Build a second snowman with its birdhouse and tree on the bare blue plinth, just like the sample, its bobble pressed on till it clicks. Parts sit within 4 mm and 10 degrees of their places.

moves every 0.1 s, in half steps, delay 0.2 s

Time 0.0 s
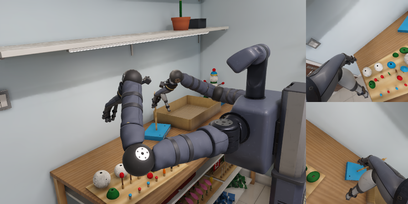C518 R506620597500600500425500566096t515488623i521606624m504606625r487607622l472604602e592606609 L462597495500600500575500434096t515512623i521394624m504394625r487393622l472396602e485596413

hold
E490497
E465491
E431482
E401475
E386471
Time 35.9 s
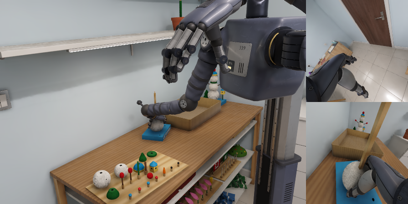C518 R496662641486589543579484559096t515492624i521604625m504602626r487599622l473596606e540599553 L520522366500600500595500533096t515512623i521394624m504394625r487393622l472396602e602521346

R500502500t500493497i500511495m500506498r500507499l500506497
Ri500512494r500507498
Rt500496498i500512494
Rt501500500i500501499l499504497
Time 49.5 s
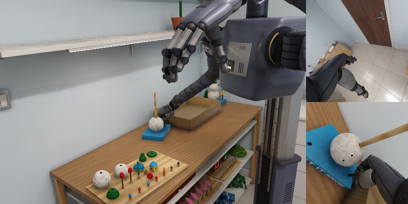C518 R512665657507592538405494532005t515534624i515561625m507545563r490543556l478542551e585571600 L520522366500600500595500532096t515512623i521394624m504394625r487393622l472396602e602521346

Ri500501500m500501505r500499504
R500496500m500500503r500501503l500500503
R498472494m499500502r500500502l500500502
R498448484t500495500i500504500m499500502
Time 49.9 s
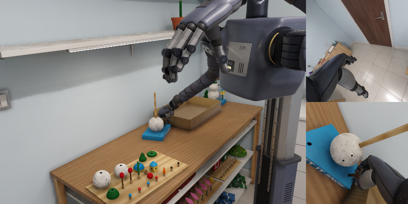C518 R512665657507592538405494532008t515530624i515564625m507544569r490541563l479539557e585571600 L520522366500600500595500533096t515512623i521394624m504394625r487393622l472396602e602521346

R505438465499494498500t500487500i500512500m500500502
R514440444496486495500t500480500i499520500m500500502r500499501
R520444428492480492500t500481500i499519500m500500502l500500501
R523446417490478492500i500512500m500500502r500499501
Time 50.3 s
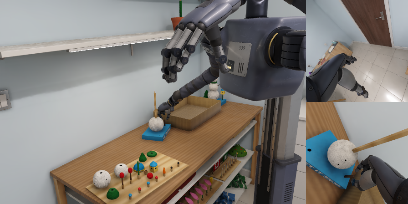C518 R512656653507592538405495530017t515525624i515569626m506544572r490541564l478539559e591566602 L520522366500600500595500532096t515512623i521394624m504394625r487393622l472396602e602521346

R524448413490476492500t500494500r500500501e555456495
R523448411489476491500e568494469
R518450408489476491500e564512460
R513454405490474492500e550512463
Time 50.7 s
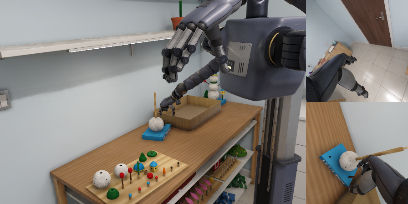C518 R517644636506594534401501515045t515506624i515588626m506544574r490540566l478539560e602552604 L520522366500600500595500533096t515512623i521394624m504394625r487393622l472396602e602521346

R502462402490472492500e533518468
R491468401489472491500e519530470
R479476400490474492500e502546470
R468484401490474492500e488562470
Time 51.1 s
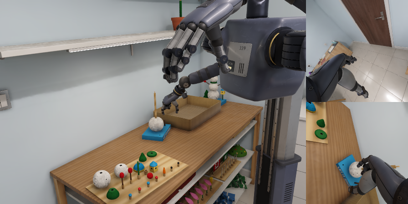C518 R520635615506596529400508496046t515505624i515588626m506544574r490540566l478539560e613555596 L520522366500600500595500533096t515512623i521394624m504394625r487393622l472396602e602521346

R461492403490474492500e470576467
R453496405490474494500e454570477
R447500407490476494500e442548499
R446504409490476494500e432532517
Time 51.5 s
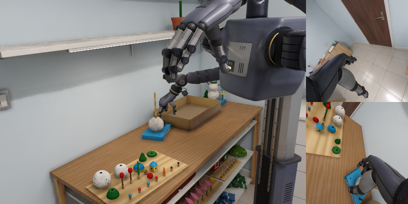C518 R514631594507597523404513476046t515505624i515588626m506544574r490540566l478539560e611568589 L520522366500600500595500533096t515512623i521394624m504394625r487393622l472396602e602521346

R444504410490476494500e426528518
R444504410490476494500
R444502410491476496500
R446504409491478496500
